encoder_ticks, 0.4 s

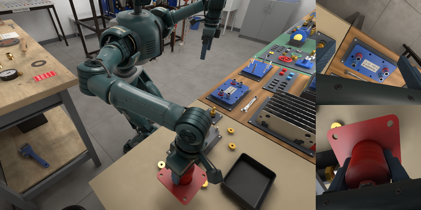R joints 114 66 -119 64 -78 88 15, 483 -548 893, 0 0 -100, -34 -94 -1, 54. L joints 115 17 -89 94 -65 97 -100, 396 9 1022, 0 0 -100, 0 100 0, 110. Torso joints 281. Base. Camera 507 -778 1354, -31 67 -67, 90 43 1
3350,2797,690,2775,1161,3049,2222,54,3361,2238,1041,3121,1309,3146,906,110,281,0,0,2048

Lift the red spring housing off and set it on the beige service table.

3217,2780,692,2646,1193,2948,2110,44,3362,2239,1041,3123,1310,3146,906,110,282,0,0,2048
